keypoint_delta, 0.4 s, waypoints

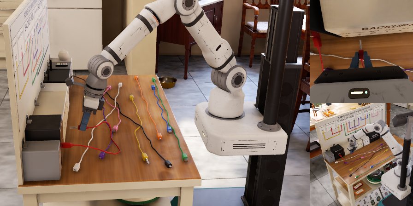R -230 659 1407, -28 96 -4, -14 0 99, 14. Base. Camera 1471, 1 37 93, 100 -3 0

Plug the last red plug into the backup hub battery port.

R496500500498500514502500486 B500500500
